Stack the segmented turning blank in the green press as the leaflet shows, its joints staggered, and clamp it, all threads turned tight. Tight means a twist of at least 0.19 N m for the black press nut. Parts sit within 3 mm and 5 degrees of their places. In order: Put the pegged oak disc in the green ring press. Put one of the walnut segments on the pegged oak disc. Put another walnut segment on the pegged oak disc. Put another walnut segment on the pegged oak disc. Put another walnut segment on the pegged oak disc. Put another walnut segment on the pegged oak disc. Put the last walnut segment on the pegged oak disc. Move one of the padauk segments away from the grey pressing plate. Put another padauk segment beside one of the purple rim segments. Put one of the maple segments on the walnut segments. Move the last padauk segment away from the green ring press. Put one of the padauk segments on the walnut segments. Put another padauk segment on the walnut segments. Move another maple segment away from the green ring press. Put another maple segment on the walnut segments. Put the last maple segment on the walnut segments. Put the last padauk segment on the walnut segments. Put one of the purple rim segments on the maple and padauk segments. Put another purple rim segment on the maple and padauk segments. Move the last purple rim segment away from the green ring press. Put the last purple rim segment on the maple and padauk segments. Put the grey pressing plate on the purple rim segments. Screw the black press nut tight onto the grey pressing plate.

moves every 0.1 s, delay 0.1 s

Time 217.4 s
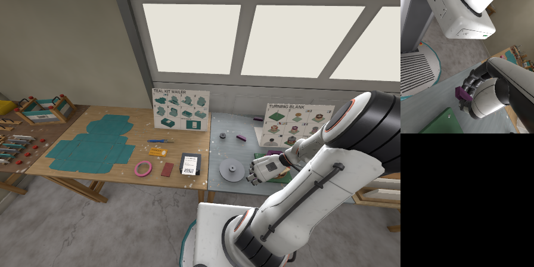C549 R582682328495598521407504463018t521547676i533587677m509586677r486558583l470558576e568538283

R529469519499498501500t501511497i499494498l500501497
R532473521499498501500t501512497i499493498m500494498r499502498
R532477522499497501500
R527485518499498501500
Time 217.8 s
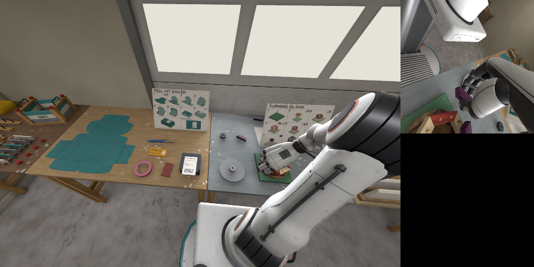C549 R595669336492598520409501459017t521548676i533587678m509586677r486559580l469559572e572540285

R519493513499499501500r500502499
R510497506500499500500
hold
Rt501510497i500495498m499495498
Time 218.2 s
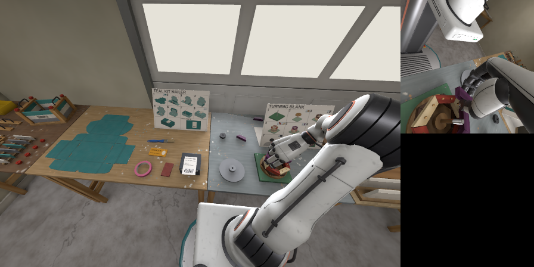C549 R602666341490598519410499457017t521548676i533587678m509586677r486561579l469559572e575543288

Rt501507498i500496499m499496498
R500501500
R500506499500497499500
R500512498500495498500m500496499
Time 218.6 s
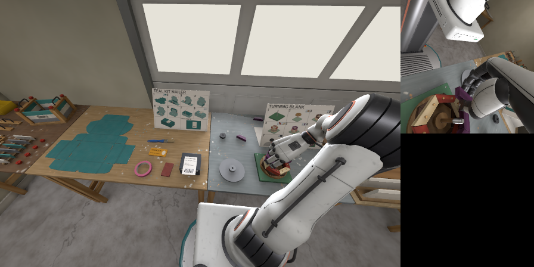C549 R602667341491598519410500457018t521547676i534587678m509586677r486561579l469559572e575543288

R501513499500496499500
R502511500
R502507500
R501504500
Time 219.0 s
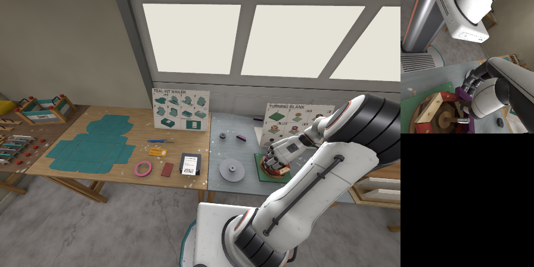C549 R603672341491598519412501453018t521547676i534587678m509586678r486561579l469559572e577545291

R501503500
R500504500t500508498
R500505499
R499506499
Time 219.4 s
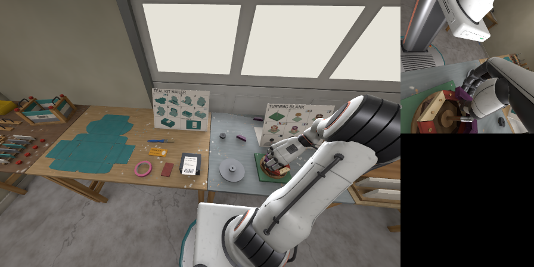C549 R603674341491598519412501453017t521547676i534587678m509586678r486561579l469559572e578546292

R499506499t502510498i499495499m500495498
Rt502512497m500494498
Ri499495498m500494497
hold
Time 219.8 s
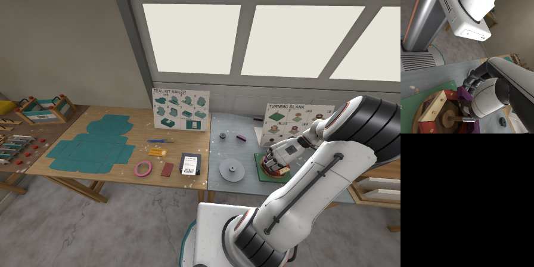C549 R603675341491598519412501453017t521547676i534586678m509586678r486561579l469559572e579546292

hold
R499500499
R498500499
R499501498
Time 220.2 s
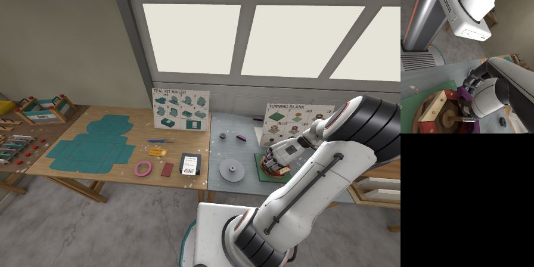C549 R603675341491598519412501453017t521547676i533586677m509586677r486561579l469559572e578546292

R501500498t502510497i499496499m499495499
Rt502508498i499497499m499496499
R502499500
R500499502
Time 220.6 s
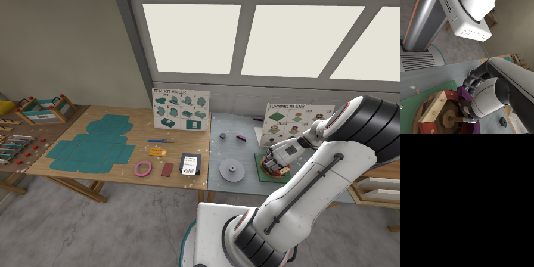C549 R603676341491598519412501453018t521547676i533587677m509586677r486561579l469559572e579546292

R499499502t501508498
R498500500
R499501498
hold
